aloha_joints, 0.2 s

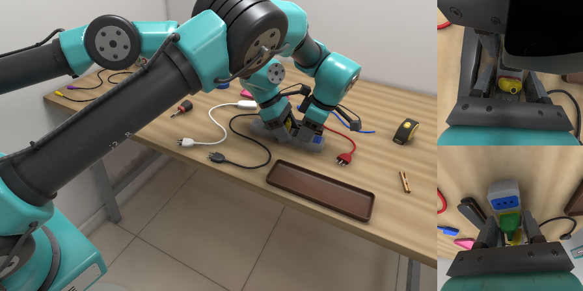R joints 9 55 66 -9 61 -106, 741 -381 48, -4 21 -98, -98 -21 0, 49. L joints -35 83 42 14 41 -54, 728 -330 29, 12 -59 -80, -98 -21 1, 58. Camera 58 -610 553, 60 48 -64, 63 -77 1
[-0.606, 1.448, 0.729, 0.252, 0.716, -0.948, 0.62, 0.162, 0.952, 1.154, -0.162, 1.063, -1.852, 0.52]

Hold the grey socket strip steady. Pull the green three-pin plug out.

[-0.605, 1.446, 0.731, 0.253, 0.713, -0.949, 0.62, 0.162, 0.951, 1.155, -0.162, 1.062, -1.852, 0.52]
